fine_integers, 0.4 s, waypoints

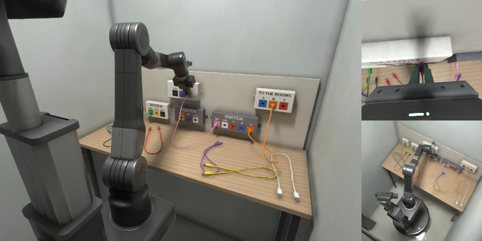R 655 55 241, 48 1 -87, 2 -100 0, 11. Base. Camera -346 -433 555, 81 43 -39, 46 -89 -2
65517,5451,24133,-30392,-323,-7855,1060,0,0,0

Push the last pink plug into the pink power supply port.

65517,5409,24149,-30407,-307,-7855,2360,-38,1,-1
